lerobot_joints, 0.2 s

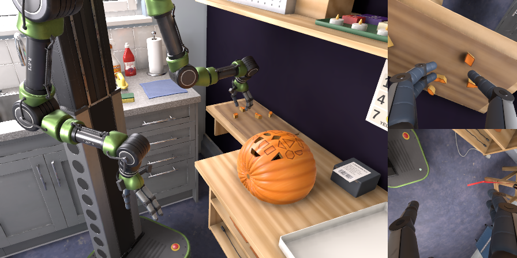R joints -7 -31 117 5 -107 16, 258 -203 67, 30 -6 -95, 94 -14 31, 126, tips 0 -75 146, 12 74 147, -12 74 147. L joints 55 9 84 -33 -95 -76, 308 616 93, 16 4 -99, -92 37 -14, 59, tips 0 38 146, 12 -37 147, -12 -37 146. Torso joints 815. Base. Camera 729 -716 778, -40 76 -52, 88 47 -1
{"right_j1.pos": -6.8, "right_j2.pos": -31.2, "right_j3.pos": 116.5, "right_j4.pos": 5.2, "right_j5.pos": -106.6, "right_j6.pos": 16.2, "right_grip.pos": 100, "right_thumb_x.pos": 0.0, "right_thumb_y.pos": -74.9, "right_thumb_z.pos": 145.6, "right_index_x.pos": 11.5, "right_index_y.pos": 73.7, "right_index_z.pos": 146.7, "right_middle_x.pos": -11.5, "right_middle_y.pos": 73.7, "right_middle_z.pos": 146.7, "left_j1.pos": 54.5, "left_j2.pos": 9.2, "left_j3.pos": 83.9, "left_j4.pos": -32.6, "left_j5.pos": -95.4, "left_j6.pos": -76.4, "left_grip.pos": 47, "left_thumb_x.pos": 0.0, "left_thumb_y.pos": 38.5, "left_thumb_z.pos": 145.6, "left_index_x.pos": 11.5, "left_index_y.pos": -37.3, "left_index_z.pos": 146.8, "left_middle_x.pos": -11.5, "left_middle_y.pos": -37.4, "left_middle_z.pos": 146.4, "t1.pos": 814.9, "forward.pos": 0.0, "left.pos": 0.0, "turn_left.pos": 0.0}

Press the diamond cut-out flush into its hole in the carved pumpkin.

{"right_j1.pos": -6.8, "right_j2.pos": -31.1, "right_j3.pos": 116.5, "right_j4.pos": 5.2, "right_j5.pos": -106.6, "right_j6.pos": 16.2, "right_grip.pos": 100, "right_thumb_x.pos": 0.0, "right_thumb_y.pos": -74.8, "right_thumb_z.pos": 145.6, "right_index_x.pos": 11.5, "right_index_y.pos": 73.6, "right_index_z.pos": 146.8, "right_middle_x.pos": -11.5, "right_middle_y.pos": 73.6, "right_middle_z.pos": 146.8, "left_j1.pos": 55.0, "left_j2.pos": 8.9, "left_j3.pos": 81.8, "left_j4.pos": -39.6, "left_j5.pos": -92.6, "left_j6.pos": -86.6, "left_grip.pos": 47, "left_thumb_x.pos": 0.0, "left_thumb_y.pos": 38.3, "left_thumb_z.pos": 145.6, "left_index_x.pos": 11.5, "left_index_y.pos": -37.6, "left_index_z.pos": 146.8, "left_middle_x.pos": -11.5, "left_middle_y.pos": -37.7, "left_middle_z.pos": 146.3, "t1.pos": 814.9, "forward.pos": 0.1, "left.pos": -0.1, "turn_left.pos": 0.0}
